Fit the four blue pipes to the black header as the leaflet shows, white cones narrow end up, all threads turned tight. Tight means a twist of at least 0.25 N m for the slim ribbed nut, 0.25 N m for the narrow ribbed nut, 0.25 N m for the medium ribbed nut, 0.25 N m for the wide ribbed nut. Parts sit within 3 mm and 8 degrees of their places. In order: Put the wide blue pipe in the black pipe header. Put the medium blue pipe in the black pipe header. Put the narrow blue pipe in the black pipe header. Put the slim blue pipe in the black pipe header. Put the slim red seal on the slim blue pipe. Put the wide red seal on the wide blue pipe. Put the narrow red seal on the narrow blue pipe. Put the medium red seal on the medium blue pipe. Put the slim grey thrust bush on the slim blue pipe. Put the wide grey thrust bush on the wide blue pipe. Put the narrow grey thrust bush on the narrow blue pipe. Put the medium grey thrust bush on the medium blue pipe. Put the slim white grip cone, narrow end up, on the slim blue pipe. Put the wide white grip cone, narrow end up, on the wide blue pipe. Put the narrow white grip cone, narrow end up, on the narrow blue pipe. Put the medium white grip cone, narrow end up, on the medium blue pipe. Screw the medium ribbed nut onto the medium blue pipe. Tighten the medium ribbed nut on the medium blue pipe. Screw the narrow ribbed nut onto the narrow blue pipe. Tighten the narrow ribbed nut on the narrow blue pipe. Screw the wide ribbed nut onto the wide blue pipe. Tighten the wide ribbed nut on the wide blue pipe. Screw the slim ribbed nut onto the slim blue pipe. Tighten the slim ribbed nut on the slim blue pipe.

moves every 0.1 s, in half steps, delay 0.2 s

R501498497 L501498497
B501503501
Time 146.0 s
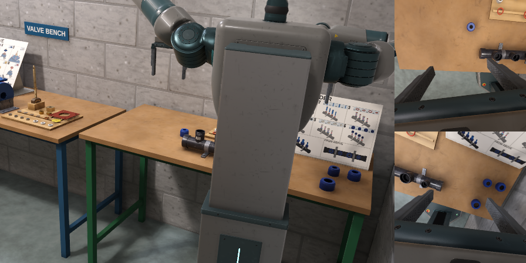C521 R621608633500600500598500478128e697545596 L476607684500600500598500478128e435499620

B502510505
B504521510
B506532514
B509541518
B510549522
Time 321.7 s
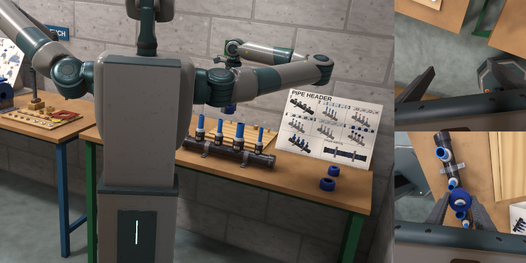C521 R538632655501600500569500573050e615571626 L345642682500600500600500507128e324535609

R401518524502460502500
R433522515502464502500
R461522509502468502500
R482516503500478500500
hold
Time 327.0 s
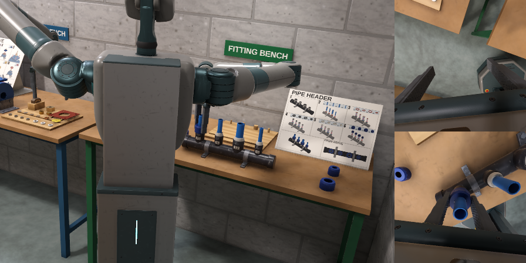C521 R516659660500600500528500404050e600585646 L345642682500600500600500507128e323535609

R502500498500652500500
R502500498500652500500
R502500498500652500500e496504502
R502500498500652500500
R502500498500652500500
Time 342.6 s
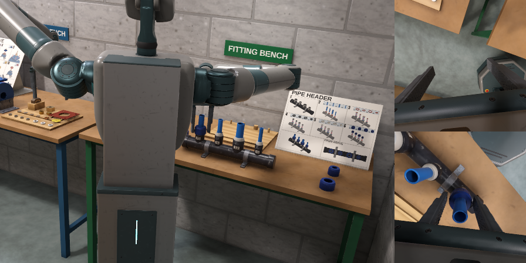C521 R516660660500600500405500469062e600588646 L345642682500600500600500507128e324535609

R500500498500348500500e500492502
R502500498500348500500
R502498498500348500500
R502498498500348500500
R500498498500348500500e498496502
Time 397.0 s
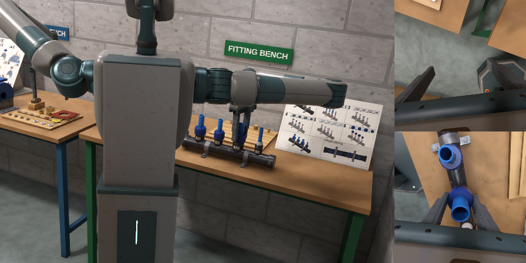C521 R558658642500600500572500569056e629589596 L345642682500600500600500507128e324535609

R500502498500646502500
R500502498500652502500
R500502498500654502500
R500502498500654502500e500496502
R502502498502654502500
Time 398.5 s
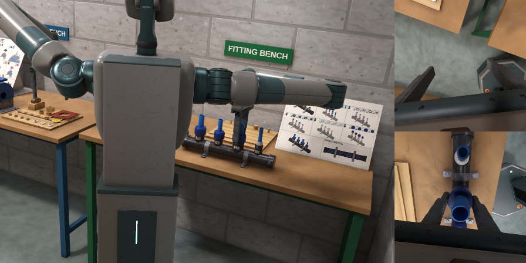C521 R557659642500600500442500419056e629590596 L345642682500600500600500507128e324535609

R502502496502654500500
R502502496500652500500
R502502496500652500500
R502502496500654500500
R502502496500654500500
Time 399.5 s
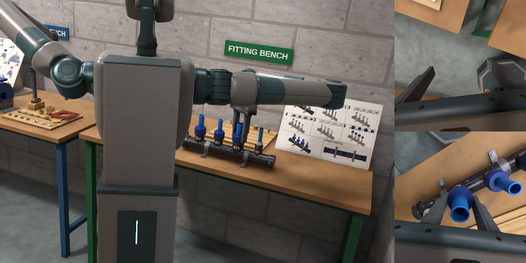C521 R558659642500600500470500595056e629590595 L345642682500600500600500507128e324535609

R500502498500574500500
hold
hold
hold
hold
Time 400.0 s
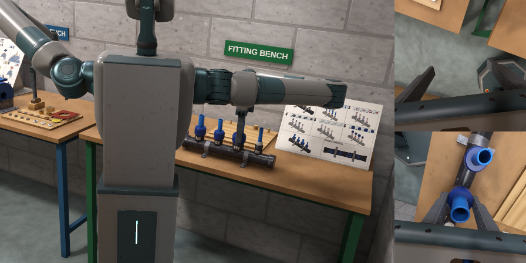C521 R558659642500600500521500598056e629590596 L345642682500600500600500507128e324535609

R500500498500502500513
hold
R500500498
hold
R500498498500486500500
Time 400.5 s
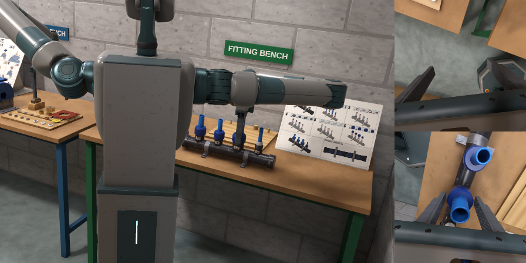C521 R558660642500600500523500597069e629590596 L345642682500600500600500507128e324535609

R500498498500444500500
R500496498500398500500
R500496498500366500500
R500498498502354500500
R500498498502350500500
R500498498500348500500
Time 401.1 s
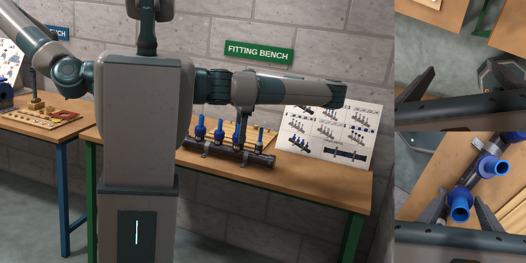C521 R558659642500600500480500598069e629590596 L345642682500600500600500507128e324535609

R500498498500348500500
R500498498500348500500e500496504
R500500498500348500500
R500498498502346500500
R500498498502346500500
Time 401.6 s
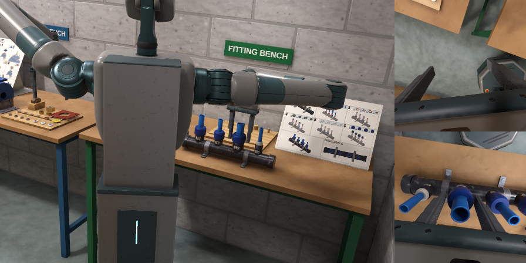C521 R558659642500600500402500522069e629590596 L345642682500600500600500507128e324535609

R500498498500348500500
R500498498500348498500
R500498498500348498500
R500498498500348500500
R500500498500348500500
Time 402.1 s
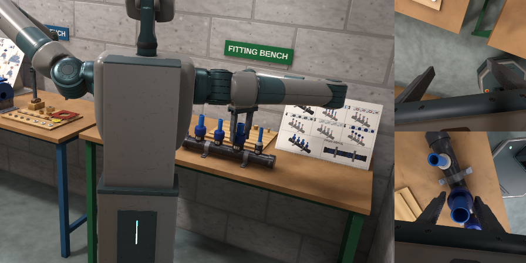C521 R558659642500600500426500433069e629590596 L345642682500600500600500507128e324535609

R500500498500348500500e500498502
R500500498500346500500
R500498498500346500500
R500498498500348500500
R500498498500348500500
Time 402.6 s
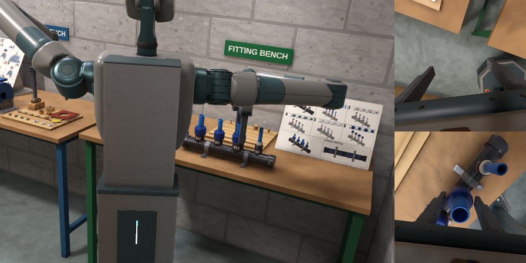C521 R558659642500600500521500402069e629590595 L345642682500600500600500507128e324535609

R500498498500348500500
R500498498500358498460
R500498498500398498460
R502498498500444498460
R502498498500478500490
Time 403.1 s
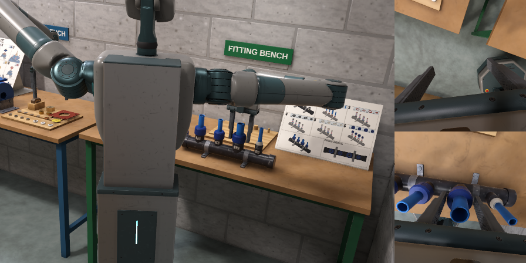C521 R557659642500600500595500470057e629590595 L345642682500600500600500507128e324535609

R502498498500504500490
R502498498500550500490e500494504
R502500498500596500500
R502500498500632500500
R502500498500648500500
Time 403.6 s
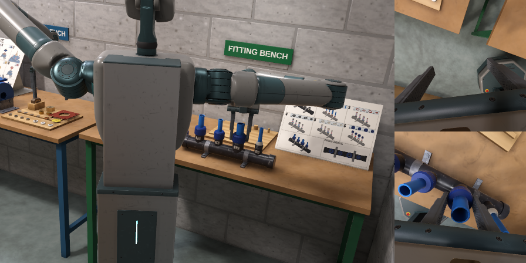C521 R557659642500600500598500481057e629589595 L345642682500600500600500507128e324535609

R502500498500654500500
R502500498500654500500
R502500498500654500500
R502500498500654500500
R502500498500656500500
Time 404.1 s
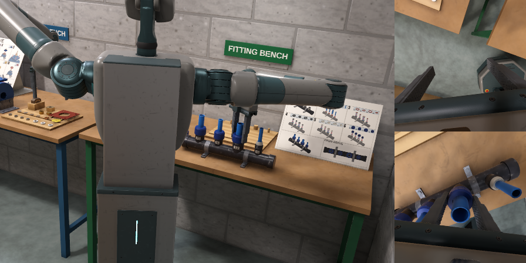C521 R557659642500600500547500411057e629590595 L345642682500600500600500507128e324535609

R502500498500656500500
R502500498500656500500e500496504
R502500498500654500500
R502500498500654500500
R502500498500654500500
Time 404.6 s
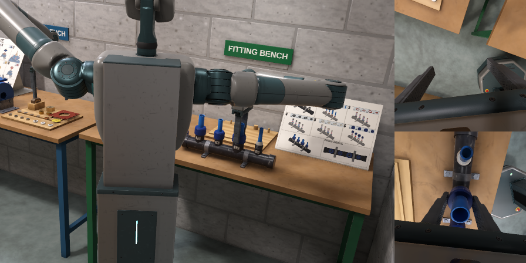C521 R557659642500600500446500416057e629590596 L345642682500600500600500507128e324535609

R502500498500656500500
R502500498500656502500
R502500498500656502500
R502500498500654500500
R502500498502654500500
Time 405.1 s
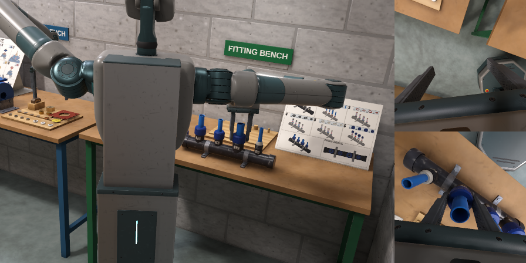C521 R558660642500600500401500516057e629590596 L345642682500600500600500507128e324535609

R500500498502656500500
R500500498502656500500
R500500498502654500500e502494502
R500500498502646500500
R502500498502606500500
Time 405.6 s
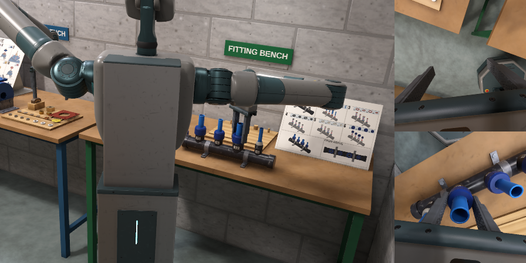C521 R558660642500600500467500594057e629590596 L345642682500600500600500507128e324535609

hold
R502498498502524500500
hold
hold
hold
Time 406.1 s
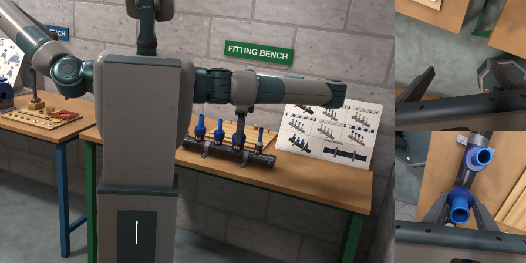C521 R558660642500600499523500597057e629589596 L345642682500600500600500507128e324535609

R500498498502500500512
hold
hold
hold
R500500498500474500500
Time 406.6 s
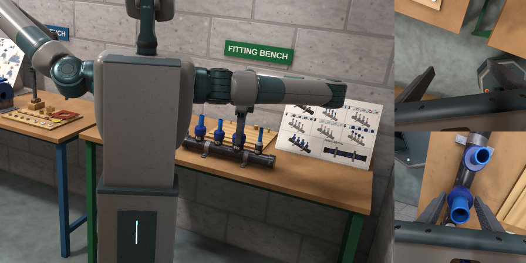C521 R558660642500600500524500597069e629589596 L345642682500600500600500507128e324535609

R500498498500430500500
R500498498500386500500
R500498498500360500500
R500498498500352500500
R500500498500348500500
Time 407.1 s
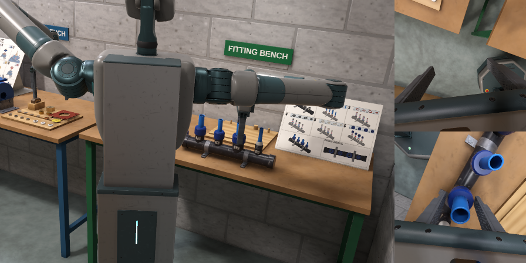C521 R558660642500600500485500599069e629590595 L345642682500600500600500507128e324535609

R500498498502348500500
R500498498502346500500
R500498498502346500500
R500498498500346500500
R500500498500348498500
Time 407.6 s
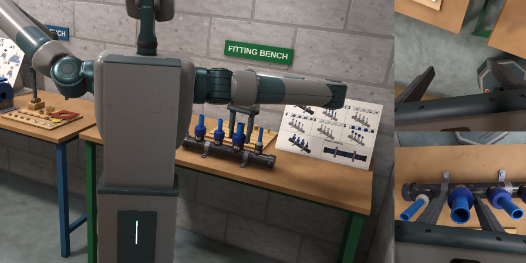C521 R558660642500600500411500546069e629590595 L345642682500600500600500507128e324535609

R500500498500348498500e498496506 Le502504504
R500498498500348500500
R500498498500346500500
R500498498500346500500
R500498498500346500500
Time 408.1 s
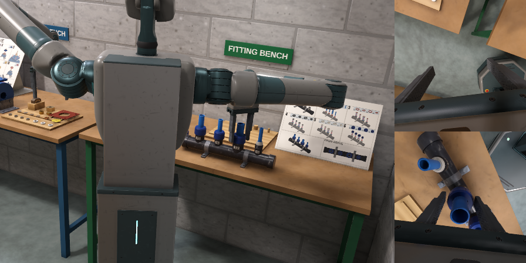C521 R558660642500600500416500445069e629590596 L345642682500600500600500507128e324535609

R500498498500348500500
R500498498500348500500
R500498498500348500500
R500498498500346500500
R500498498500346500500
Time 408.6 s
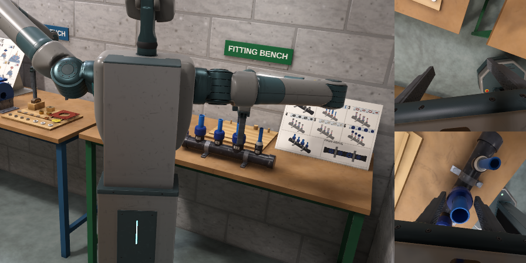C521 R558660642500600500507500400069e629590595 L345642682500600500600500507128e324535609

R500500498500346500500
R500500498500348500500e498498506
R500500498502368500460
R500498500502412500460
R502498498502456498460
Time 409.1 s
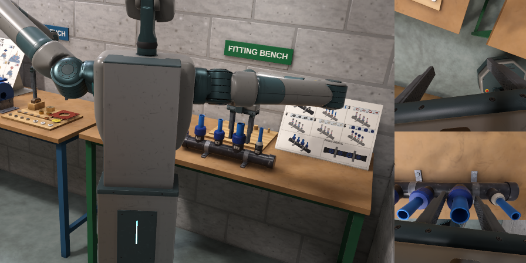C521 R558660642500600500590500457069e629590595 L345642682500600500600500507128e324535609

R502498498500484498490
R502498498500518500490
R502498498500566500490
R502498498500610500500
R502498498500638500500
